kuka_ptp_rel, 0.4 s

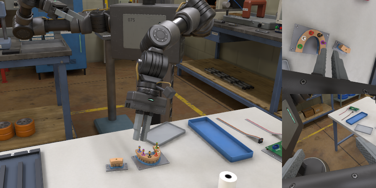R joints 75 63 -26 122 -66 51 -97, 378 -227 340, -8 90 -42, 99 13 10, 110. L joints 107 6 -137 52 -41 18 -168, 794 177 74, 47 -5 -88, 58 -74 35, 13. Torso joints 606. Camera 1464 377 480, -89 -26 -37, -28 96 0

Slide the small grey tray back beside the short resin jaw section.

R: PTP_REL {A1 -0.10, A2 0.13, A3 0.13, A4 0.12, A5 0.12, A6 0.07, A7 0.07}
L: PTP_REL {A1 -3.62, A2 2.34, A3 14.64, A4 -3.63, A5 -10.57, A6 -7.02, A7 36.51}
